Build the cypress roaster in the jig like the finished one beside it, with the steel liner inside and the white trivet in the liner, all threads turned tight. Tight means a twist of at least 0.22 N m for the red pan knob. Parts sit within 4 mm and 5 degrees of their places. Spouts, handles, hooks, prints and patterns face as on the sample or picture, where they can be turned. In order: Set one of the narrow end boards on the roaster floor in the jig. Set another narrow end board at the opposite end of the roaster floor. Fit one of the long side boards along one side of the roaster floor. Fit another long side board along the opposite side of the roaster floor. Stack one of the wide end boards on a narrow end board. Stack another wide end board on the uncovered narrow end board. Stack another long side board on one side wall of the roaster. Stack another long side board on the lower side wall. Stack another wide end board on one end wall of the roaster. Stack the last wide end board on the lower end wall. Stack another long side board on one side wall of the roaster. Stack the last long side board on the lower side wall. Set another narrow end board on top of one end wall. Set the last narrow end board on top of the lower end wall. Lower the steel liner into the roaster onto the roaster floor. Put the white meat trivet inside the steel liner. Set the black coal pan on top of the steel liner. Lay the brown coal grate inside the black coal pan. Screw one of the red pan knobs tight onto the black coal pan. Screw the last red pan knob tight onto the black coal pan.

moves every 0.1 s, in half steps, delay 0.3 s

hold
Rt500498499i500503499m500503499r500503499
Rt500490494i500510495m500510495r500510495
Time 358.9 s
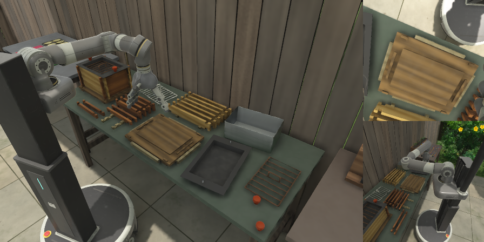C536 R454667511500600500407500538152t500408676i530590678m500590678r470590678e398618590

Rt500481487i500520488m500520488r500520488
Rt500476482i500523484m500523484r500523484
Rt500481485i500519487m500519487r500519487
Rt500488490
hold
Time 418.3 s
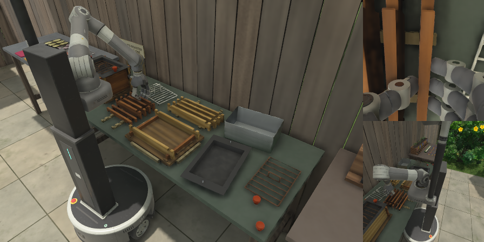C536 R420736643500600500567500575009t500483675i530516678m500516678r470516678e347600648

R500480500
R500460500500502500500
R502440495500506500500e484460477
R507428487500512500500e484456472
R518426473500520500500e495454471
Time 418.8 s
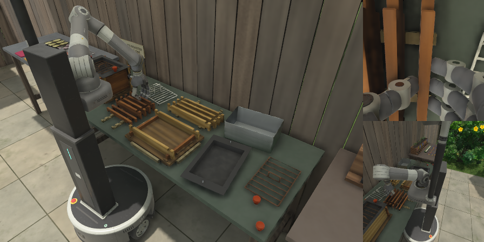C536 R420732643500600500567500574009t500483675i530516678m500516678r470516678e346597646

R525430456500524500500e507460474
R534444443500530500500
R540460433500534500500
R547472425500534500500
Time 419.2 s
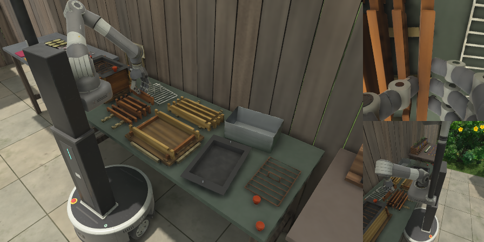C536 R422718638501600500575499566009t500483675i530516678m500516678r470516678e344587640

R552480416498532501500e555496508
R553490413497530499500e564504512
R553496413499530498500e574506510
R554498412499530498500t500526487i500485494e582508508
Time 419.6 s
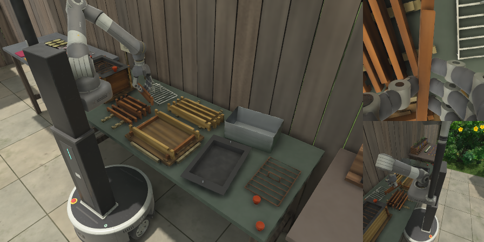C536 R432709623501600501589499545009t500483675i530516678m500516678r470516678e354583639

R553500410499532498500e587510503
R553502413500532500500e589512500
R553500413500532500500e592516496
R554500412499532498500
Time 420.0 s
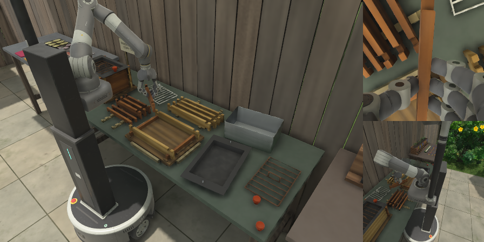C536 R443708604501600500597499524009t500483675i530516678m500516678r470516678e372584641

R552500411499530498500
R552500411499530498500
R554498412499530498500e588522476
R554500412499528498500e588528471
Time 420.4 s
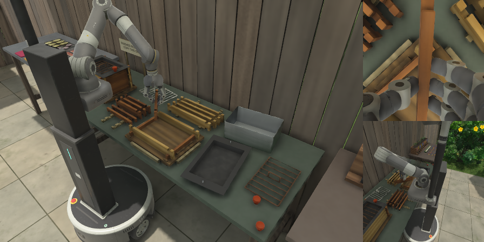C536 R455709584501600500600499499009t500483675i530516678m500516678r470516678e394587638

R552500411497528499500
R552500411499528498500
R552500411499526498500
R553500413499522498500e575528453
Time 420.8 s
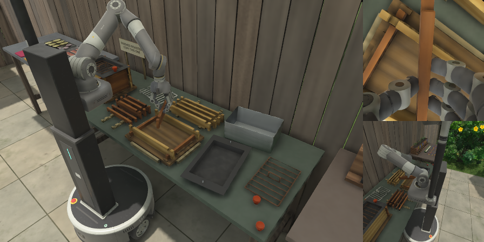C536 R467709565502600500597498477009t500483675i530516678m500516678r470516678e414592631

R553500413499520498500e571532451
R553504413499522498500
R551508414499524498500
R548510422499526498500
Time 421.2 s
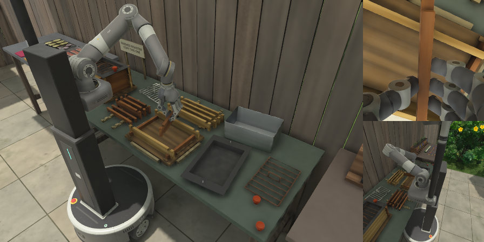C536 R478709545502600499591498459009t500483675i530516678m500516678r470516678e431598619

R539514436498528496500
R525518456498524496500e531540478
R513516478499518498500e518532491
R505508493499510498500
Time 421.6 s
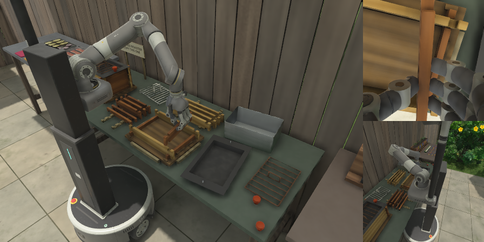C536 R489711527502600499582498442009t500483675i530516678m500516678r470516678e444606607

hold
hold
hold
R501500502
